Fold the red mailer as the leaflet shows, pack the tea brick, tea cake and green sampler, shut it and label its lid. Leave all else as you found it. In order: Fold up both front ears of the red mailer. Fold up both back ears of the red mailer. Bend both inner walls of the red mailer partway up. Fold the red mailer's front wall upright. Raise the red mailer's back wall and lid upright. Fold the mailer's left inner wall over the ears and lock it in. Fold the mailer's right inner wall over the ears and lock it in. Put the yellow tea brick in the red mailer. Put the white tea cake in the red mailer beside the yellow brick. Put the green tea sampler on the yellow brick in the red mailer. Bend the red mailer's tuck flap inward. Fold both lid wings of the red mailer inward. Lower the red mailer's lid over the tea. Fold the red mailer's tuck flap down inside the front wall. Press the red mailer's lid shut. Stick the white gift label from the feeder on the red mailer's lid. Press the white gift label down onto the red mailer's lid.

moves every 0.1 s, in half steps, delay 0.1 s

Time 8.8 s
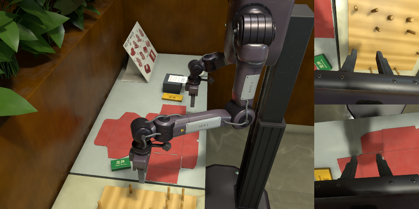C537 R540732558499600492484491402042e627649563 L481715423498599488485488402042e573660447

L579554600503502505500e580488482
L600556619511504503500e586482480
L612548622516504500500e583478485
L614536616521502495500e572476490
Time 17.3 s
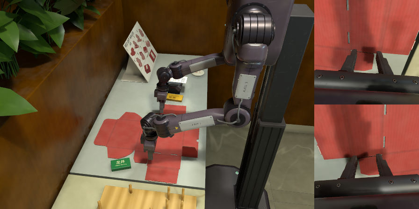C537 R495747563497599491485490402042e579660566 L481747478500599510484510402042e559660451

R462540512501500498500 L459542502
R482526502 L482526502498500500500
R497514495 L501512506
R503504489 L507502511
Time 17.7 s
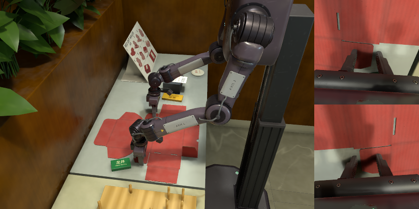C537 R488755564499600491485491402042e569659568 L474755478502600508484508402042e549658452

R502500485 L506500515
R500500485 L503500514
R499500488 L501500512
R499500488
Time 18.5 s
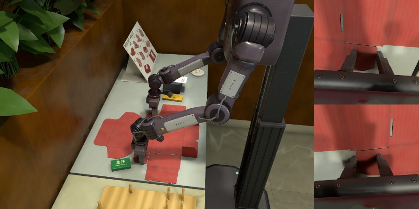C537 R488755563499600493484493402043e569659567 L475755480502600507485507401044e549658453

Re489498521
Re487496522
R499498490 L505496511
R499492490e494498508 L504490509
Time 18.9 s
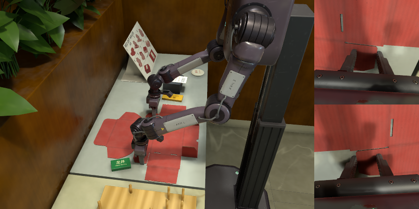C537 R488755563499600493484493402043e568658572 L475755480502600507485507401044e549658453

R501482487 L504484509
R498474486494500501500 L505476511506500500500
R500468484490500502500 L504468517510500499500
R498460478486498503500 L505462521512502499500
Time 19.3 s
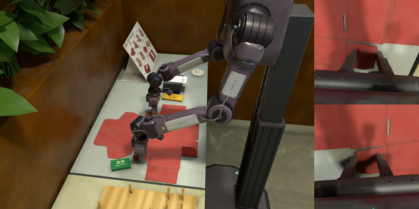C537 R488750562498600491484491402043e570659572 L475750480502600509485509402044e552659453

R499458471484498504500 L507458529516502498500
R497458464482498509500 L507458535521500501500
R495462456478498512500 L509464543524502504500
R494468450476498512500 L511468551524502506500
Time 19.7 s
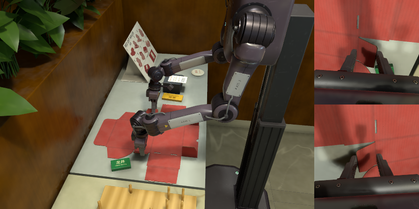C537 R487741557493598480485479403043e574660567 L476741486501598521484521403044e557659458

R494476444477498514500e511502470 L512476557526502506500
R492488438475498517500 L513488559529502507500
R492500438477498516500 L513500561527502508500
R492514438481498513500 L513514561522502507500
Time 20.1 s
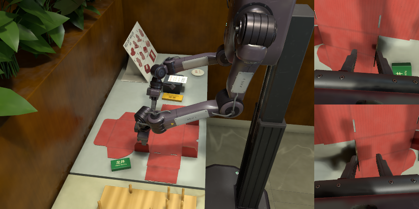C537 R485735545483592465490463408041e577660561 L478735498495592538481537409041e562659465

R494530444486498510500 L511528553516502506500
R495544456493500506500 L509544543509502504500
R496538466498500507500 L506540533503502505500
R503540481501500504500 L509540518499500504500
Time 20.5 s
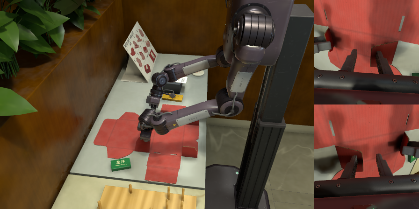C537 R483743535479589459493457410042e577660560 L479743508492589545478543412042e562660465

R506538492502500501500 L508538506
R502534501502500501500 L504534499498498500500
R501526504 L501526496
R500514502 L501514498
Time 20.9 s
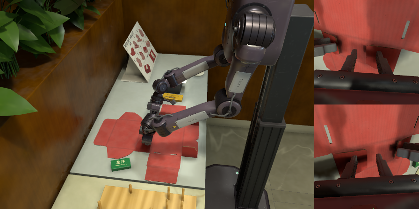C537 R484751534478589460494458409041e574659561 L480750508491589544479541411041e560659464

R500502502 L501502498
R501486506502502500500 L500486494498500500500
R503466512506502499500 L499466488494500500500
R504446517512502499500 L499446482488498501500
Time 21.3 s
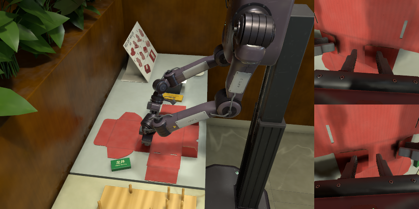C537 R484747535478590463492460409042e576660561 L479747507491590542479539410042e562660464

R508438523518502498500 L498438478484498504500
R507438527520504497500 L499438473481496505500
R504450524518504498500 L498450478482496502500
R502474510 L498474490490498501500
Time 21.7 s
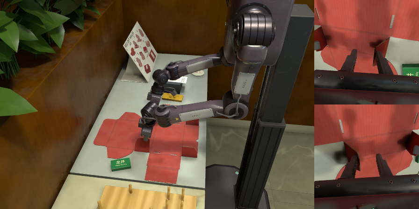C537 R485735541479595476489473404042e582660563 L479735502488595529481527406042e568660461

R500494502
hold
L502498500
hold
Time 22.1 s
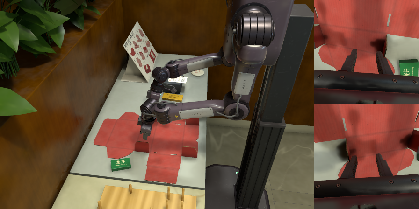C537 R485734541479595477489474404042e583660563 L478734501488595528481525405042e568660461

hold
hold
R528494512503500497500 L524494481498500499500
R554490526505500495500 L546490462495500497500
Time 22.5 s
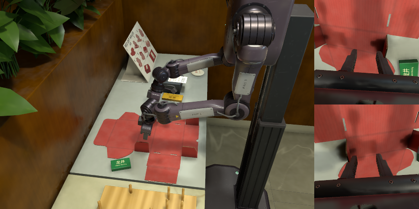C537 R487734542480595478489475404042e585660563 L480733500488596527481525405042e570660461

R572490540507500494500 L557492438493500498500
R577496553509502494500 L553496423491500496500
R570512571510502489500 L538510408488500493500
R557526587509500487500 L524526399488500493500
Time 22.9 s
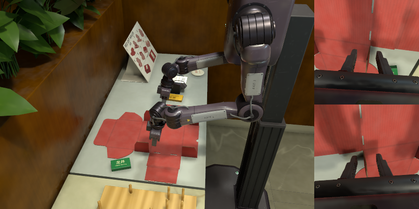C537 R503733554486598484487482403042e597660566 L491733483491598520482519403042e580660457

R546536592507500488500 L518538399487498491500
R541542589508500490500 L517544405489498490500
R537546579506500490500 L513546414492500492500
R532548570504502491500 L512548427492500494500
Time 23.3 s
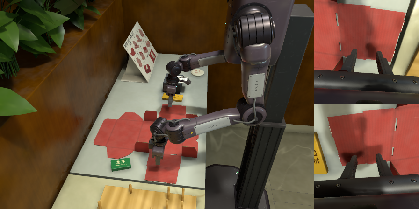C537 R512743573494599489486488402042e598660570 L494743462498599513483512402042e578660451

R526554562504502493500 L506552434493500496500
R519556551505500495500 L502554444495500495500
R509542529 L501540471
R503522505501500498500 L501520498
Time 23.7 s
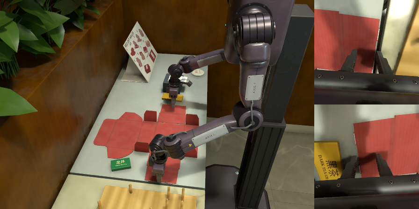C537 R516754584498600491484491402042e595660576 L495754451502600509484509402042e573660445

R502508493 L504506507
R502502491 L504502507
R501500489 L502502510
R501500487 L502500510
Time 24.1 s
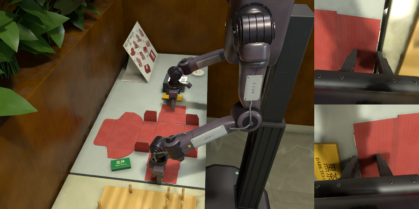C537 R516755582499600492484492402042e594660576 L495755453501600509484509402042e573660445

R499500490 L502500510
R499500488 L503500512
R499500488
R499500488
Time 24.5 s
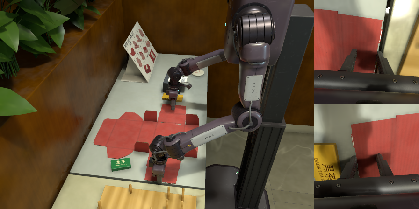C537 R516755582499600493484493402043e594660576 L495755453501600508484508402044e573660444

hold
hold
R499494488 L503494512
R499486488 L503486512
R498476486 L505478513
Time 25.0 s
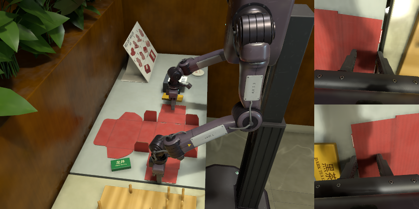C537 R515754582499600493484493402043e595660576 L495754453501600507485508401044e574660445

R500470484 L506470517
R498464478 L507464521
R497460472 L507462527
R495460464 L507462535
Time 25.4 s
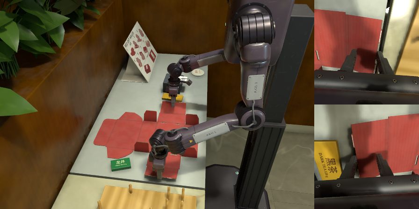C537 R515746580499600494484493402043e597659573 L495746455501600507485507401044e577660447

R495462456 L509464543
R493468446492498502500 L509468553508502498500
R491474440486498503500 L511474559512502497500
R492484436484498504500 L512484563516500498500
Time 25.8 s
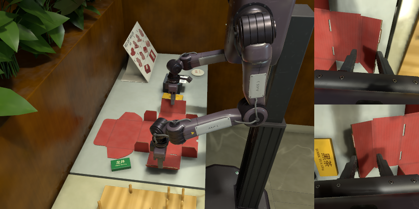C537 R514737571498600491484490402043e599659567 L497737464502600510484510402043e580660453

R492496436484498502500 L512496563518500498500
R491506440484500502500 L511506559516502498500
R494512452486500502500 L510512547512502497500
R498508478 L505508521508500498500
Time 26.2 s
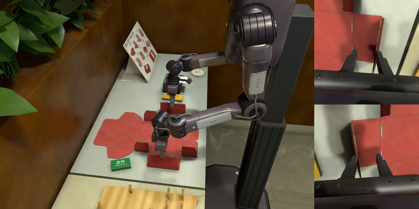C537 R512736559497598482485482403041e597659560 L499736475503598519484519403042e581659461

R503500505 L501500496
R506484532502500500500 L496484470498500500500
R509474543508500500500 L495472456492500502500
R507478529506500500500 L498478469492500502500
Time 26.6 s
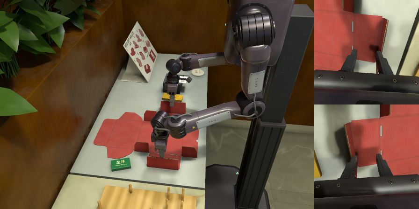C537 R512733564497599484485483403042e598659559 L497733470503599517484517403042e581660462

L503492489
R502498501
hold
hold
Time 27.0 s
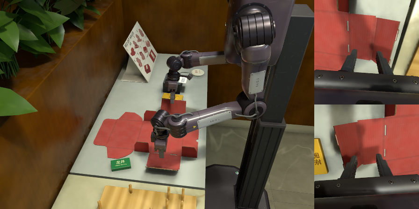C537 R513732566497599484485484402042e598659559 L498732469503599515484516402042e581659462

hold
R499494490501486506503 L510492506499512504500
R495488481504470509505 L520486514496526507500
R493488473505458513500 L531486523493536512500
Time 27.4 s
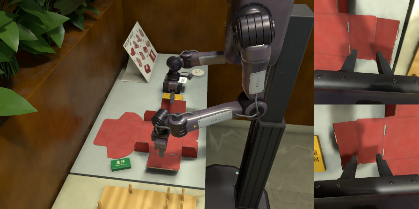C537 R512731564496599486496485401042e600659561 L499730471501599514475514404042e584659460

R490488468504450517508 L536486530491544515500
R488492462505448519500 L542488537491546513500
R485494458505448519503e497498563 L546492542491546513500
R483498457502448518500 L549496547491548513500
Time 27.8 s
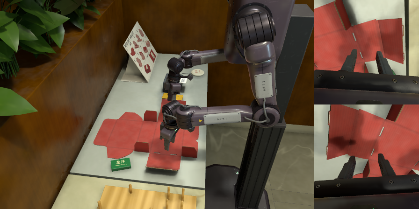C537 R509729555487598487536492407053e601659573 L508728478494600507443502418042e590656441

R482500455498446517500 L554500550493550512500
R483506451494448516500 L562504557494552508500
R482512445489450513505 L572508564493556504500
R481522443486452512500 L576514571492556502500
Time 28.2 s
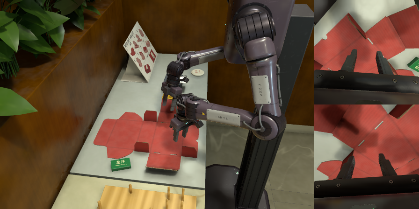C537 R505731544483596477570495429058e595659579 L522729491490599504415493448042e581652422

R481528443486452512500 L576522573492556502500
R482532445486452512500 L570526571492556502500
R482534447486454512504 L562532567494554500500
R485544448486456512500 L552550565496550499500
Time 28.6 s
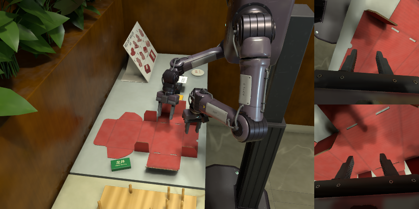C537 R501738532487591461592496460062e583659580 L536735506490599502401490488042e564653423

R488550452486462510500 L542568560496544499500
R491544463487472507500 L528566546498532499500
R494534475491480506500 L517552533500522498500
R498518486497488505500 L510528516500512498500
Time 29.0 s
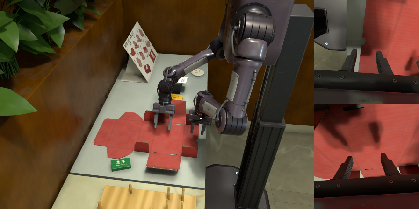C537 R498748523492587451599500483062e572658578 L542749517491600501401491514042e555656435

L505508505
hold
hold
R500510502500502498500 L500504500
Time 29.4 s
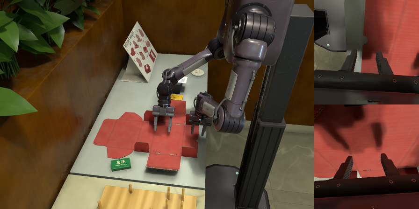C537 R498748523492587451599501485062e571658578 L543750517492600501402491516042e555657436

R500522502 L500512500
R500526500 L498518500
R500522500 L498520500
R504518499 L498516500
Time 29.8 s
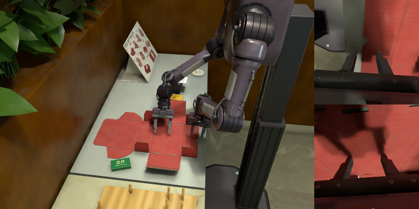C537 R498754523492587450599500484061e568658576 L542753518492600501402492516042e555657438

R506516499 L494512501
R510518498 L488508501
R514518497 L480502503
R521518495 L476502502
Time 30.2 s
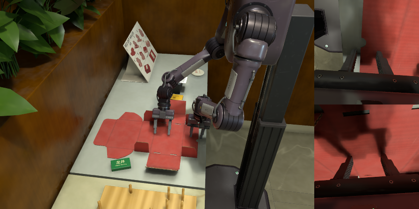C537 R498754523491586450599500484061e567657576 L540755518492600501402492516043e554657439

R528518495 L476502502
R528518495 L480500501
L482500501
R524520496
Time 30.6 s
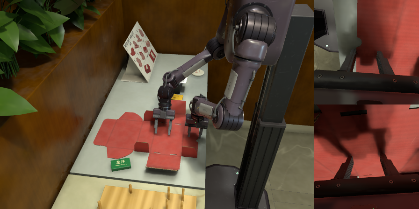C537 R498754523491586450599501483060e569658577 L539755518494600501402494517045e555657440

hold
hold
L482494501
L482488501
L480478501
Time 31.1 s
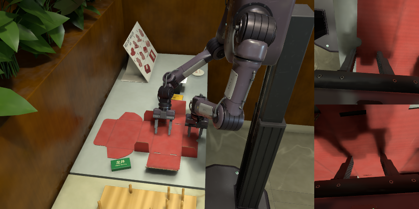C537 R498754523491586450599501483060e569658577 L539754518494600501402494516045e555657440

L478470502
L476466502
R520518497 L471462501
L466460503
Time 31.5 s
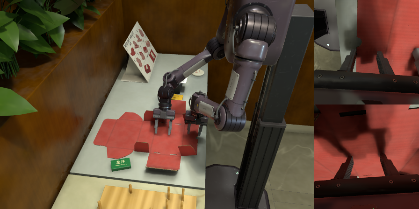C537 R498754523491586450599501483060e569658577 L538748519494600501402494516045e556657438

R516518498 L464460503
R514518498501500498500 L480468503502502508500
R510518498 L490474501502500510500
R508518498 L508480498508500508500
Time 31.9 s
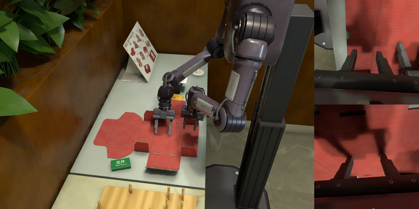C537 R499754523492586450599500483061e569658577 L532741519489599502402488516042e555656436

R506518499 L530490496516502506500
L543518491520504507500
L543546491522504507500
L525560494519504503500e475490490
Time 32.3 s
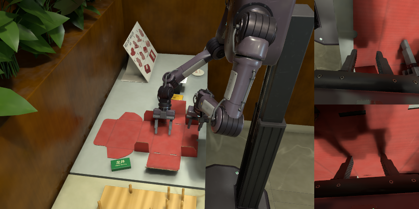C537 R499754523492586450599500483061e568658577 L540744518484597516403481516042e550652428

L504556499517504502500
L486524502515502500500
L478492503514502498500
R508518498 L474474503512502497500
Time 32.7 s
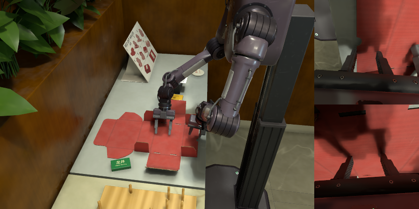C537 R499754523492586450599500483061e568658577 L538750518484595528403479515042e547651426

L474466503509502494500
R510518498 L468464506506502492500
L461468508504502491500
L456476507500500485500
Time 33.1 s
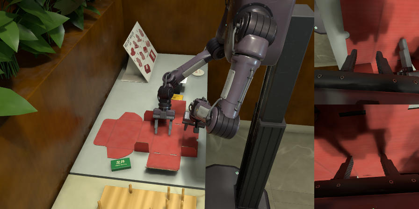C537 R499754523492586450599500483061e569658577 L531743520489594533403483516042e545649423

L458486506499500482480
L472498503507502480500
L488506501517502477460
L501508498513500484460
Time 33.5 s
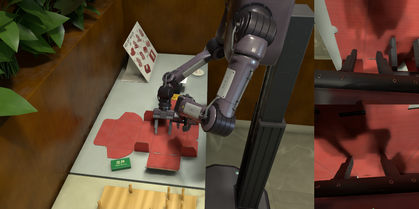C537 R499754523492586450599500483061e569658577 L525742521504592538401498516042e543649426

L508504498505500495460
L506502499502500500465
L502500500500500500500
hold
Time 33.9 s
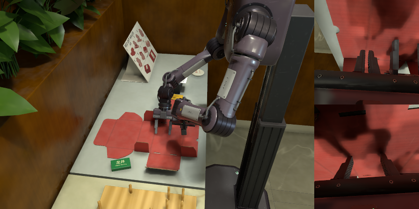C537 R499754523492586450599500483061e569658577 L526743520506591540401500516000e543649425

hold
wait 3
L518502498489500507519
L536504495475498515540
L551508491466498519540
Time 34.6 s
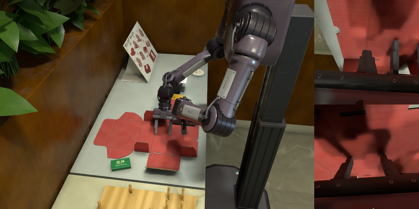C537 R499754523492586450599500483061e569658577 L528743520503594535401497516000e544650426

L557514490461498518540
L557530490462498512540
L549546490467496506527
L530544495480498503500
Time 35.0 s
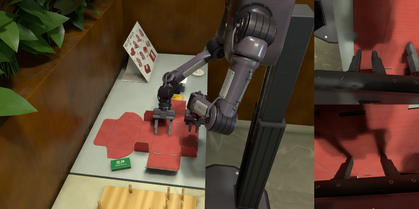C537 R499754523492586450599500483061e569658577 L540748518492599507402491516036e548655436

L508532498
L496520499
L494512500500500500500
L488506501
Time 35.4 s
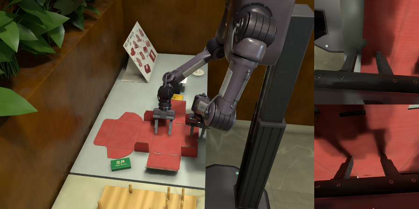C537 R499754523492586450599500483061e569658577 L542755518491600502402491516042e547656440

R514518497 L482504502
R516518496 L476502502
R519518495 L472502503
hold
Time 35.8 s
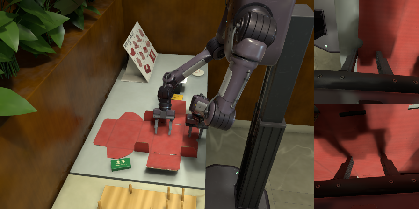C537 R499754523491586450599500483061e569658577 L540755518492600501402492517042e547656441

hold
L480502503
hold
hold
